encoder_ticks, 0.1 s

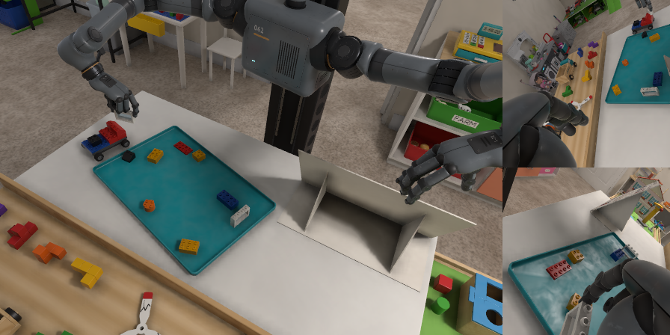R joints 49 82 -47 97 127 -82 -81, 504 -308 896, -1 1 -100, -24 97 1, 38, tips 17 8 124, 27 81 125, 6 45 64, -14 42 56. L joints 41 99 -8 68 123 -104 -51, 461 560 1161, 0 0 -100, -62 78 0, 96, tips 17 13 122, 29 -106 123, 6 -107 125, -18 -107 121. Torso joints 579. Base. Camera 1008 502 1607, -59 -36 -72, -59 80 8
2604,2984,1518,3156,3497,1112,1130,38,17,8,124,27,81,125,6,45,64,-14,42,56,2513,3172,1962,2817,3444,867,1465,96,17,13,122,29,-106,123,6,-107,125,-18,-107,121,579,0,0,2048

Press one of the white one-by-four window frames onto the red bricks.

2590,3000,1524,3140,3496,1165,1186,23,21,36,120,25,54,119,6,45,64,-13,42,56,2512,3173,1963,2817,3444,867,1465,96,17,13,122,29,-106,123,6,-107,125,-18,-107,121,579,0,0,2048
